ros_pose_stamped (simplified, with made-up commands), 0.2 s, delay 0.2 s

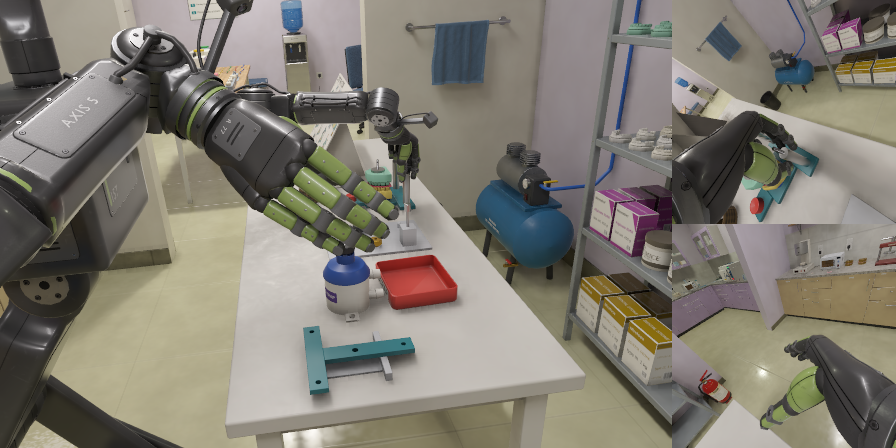R 418 -345 328, 73 18 -65, 24 -97 0, 96, tips 15 -12 123, 21 106 124, 4 106 125, -13 107 122, -28 104 102. L 652 369 92, 2 6 -100, -57 -82 -6, 15, tips 10 -30 124, 30 -54 125, 8 -66 125, -9 -39 66, -20 -38 59. Base. Camera 355 -784 497, 9 91 -41, 99 -13 -6
right_pose: {position: {x: 0.4177, y: -0.3447, z: 0.3284}, orientation: {x: -0.903, y: -0.112, z: -0.412, w: 0.051}}
right_gripper: {position: 0.0960}
right_thumb: {thumb_x: 0.0150, thumb_y: -0.0120, thumb_z: 0.1231}
right_index: {index_x: 0.0211, index_y: 0.1057, index_z: 0.1242}
right_middle: {middle_x: 0.0040, middle_y: 0.1064, middle_z: 0.1253}
right_ring: {ring_x: -0.0125, ring_y: 0.1067, ring_z: 0.1216}
right_little: {little_x: -0.0281, little_y: 0.1044, little_z: 0.1022}
left_pose: {position: {x: 0.6520, y: 0.3693, z: 0.0918}, orientation: {x: -0.954, y: 0.299, z: 0.002, w: 0.033}}
left_gripper: {position: 0.0147}
left_thumb: {thumb_x: 0.0098, thumb_y: -0.0300, thumb_z: 0.1240}
left_index: {index_x: 0.0295, index_y: -0.0537, index_z: 0.1251}
left_middle: {middle_x: 0.0085, middle_y: -0.0657, middle_z: 0.1253}
left_ring: {ring_x: -0.0093, ring_y: -0.0394, ring_z: 0.0660}
left_little: {little_x: -0.0205, little_y: -0.0384, little_z: 0.0594}
base: {forward: 0.0000, left: 0.0000, turn_left: 0.000}

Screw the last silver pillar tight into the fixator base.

right_pose: {position: {x: 0.4183, y: -0.3447, z: 0.3282}, orientation: {x: -0.903, y: -0.112, z: -0.412, w: 0.052}}
right_thumb: {thumb_x: 0.0149, thumb_y: -0.0120, thumb_z: 0.1231}
right_index: {index_x: 0.0211, index_y: 0.1056, index_z: 0.1242}
right_ring: {ring_x: -0.0126, ring_y: 0.1067, ring_z: 0.1216}
left_pose: {position: {x: 0.6527, y: 0.3691, z: 0.0916}, orientation: {x: -0.953, y: 0.300, z: 0.002, w: 0.032}}
left_gripper: {position: 0.0127}
left_thumb: {thumb_x: 0.0205, thumb_y: -0.0342, thumb_z: 0.1236}
left_index: {index_x: 0.0227, index_y: -0.0606, index_z: 0.1244}
left_middle: {middle_x: -0.0001, middle_y: -0.0588, middle_z: 0.1248}
left_ring: {ring_x: -0.0093, ring_y: -0.0394, ring_z: 0.0656}
left_little: {little_x: -0.0206, little_y: -0.0384, little_z: 0.0591}
base: {forward: 0.0001, left: -0.0001, turn_left: 0.000}
